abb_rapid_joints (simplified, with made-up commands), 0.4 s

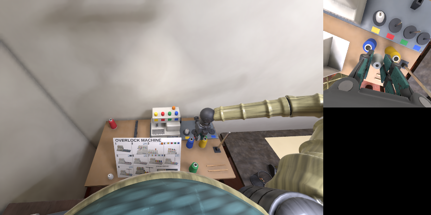R joints 107 71 40 127 72 60 -116, 505 -375 169, 1 0 -100, -9 -100 0, 29. Torso joints 833. Base. Head -13 46. Camera 127 -19 923, 68 -16 -72, -22 -97 0
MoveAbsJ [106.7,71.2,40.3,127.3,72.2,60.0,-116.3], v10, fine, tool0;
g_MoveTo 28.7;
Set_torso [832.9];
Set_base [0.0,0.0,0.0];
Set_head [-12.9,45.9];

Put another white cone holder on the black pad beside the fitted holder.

MoveAbsJ [105.4,66.5,41.6,114.7,80.3,56.2,-123.1], v300, fine, tool0;
g_MoveTo 18.9;
Set_base [-0.1,0.0,0.0];
